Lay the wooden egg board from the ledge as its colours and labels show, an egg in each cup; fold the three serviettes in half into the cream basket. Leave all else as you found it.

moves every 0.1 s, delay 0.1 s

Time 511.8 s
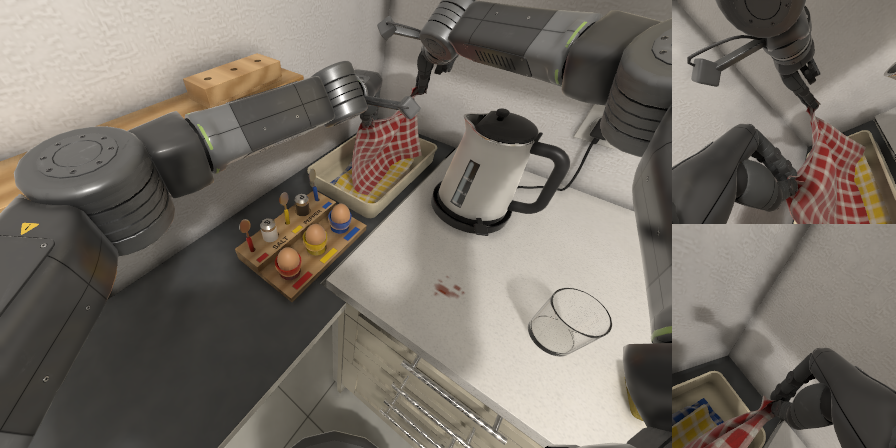C547 R552570424504595530527470592000t514538625i523548625m508549626r490543556l478542551e580526316 L520575398513587547473549417000t516465625i522453625m506455625r490457556l478458551e448545301 E489546

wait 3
R498500499500501500500 L499499499
R498501500499502500500 L498500499499500500500
R496504502499502501500 L498502499499500501500
R495505503499502501500 L498503499499500502500
R494507504498503501500 L498504500499501502500
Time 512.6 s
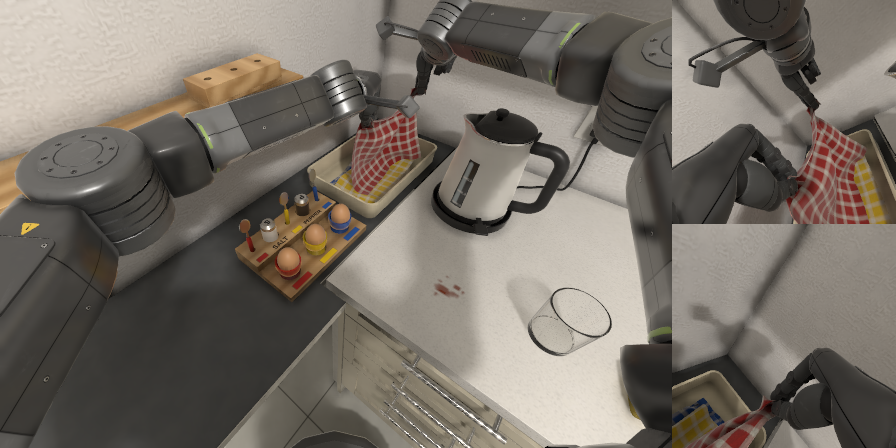C547 R551571425503596529529471591000t514538625i523548625m508549626r490543556l478542551e577528317 L520576398512588546472548417000t516465625i522453625m506455625r490457556l478458551e448545301 E489546

R493507505498503501500 L497504501499501502500
R492509506498503501500 L496505501499501502500
R492509505499502501500 L496506501500501502500
R493509504500502501500 L496506501500500502500e505500500
R493509504501502501500 L496507502500500503500
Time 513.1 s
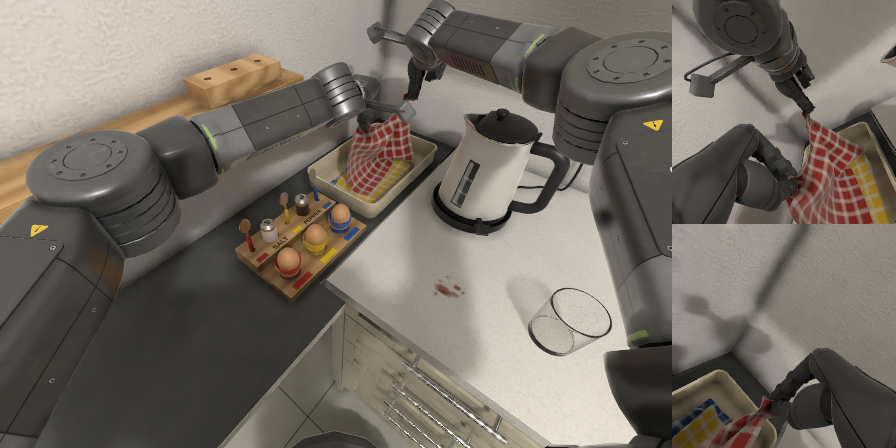C547 R548576429503597526534475591000t514538625i523548625m508549626r490543556l478542551e570532320 L519579399510589545469545416000t516465625i522453625m506455625r490457556l478458551e449546301 E489546

R494510504 L496506502500501503500
R493509504501501502500 L496507502500501502500
R494508504 L495507502500500502500
R494507503501500502500 L496507501500500502500
R495506502501500501500 L496505501e504510500
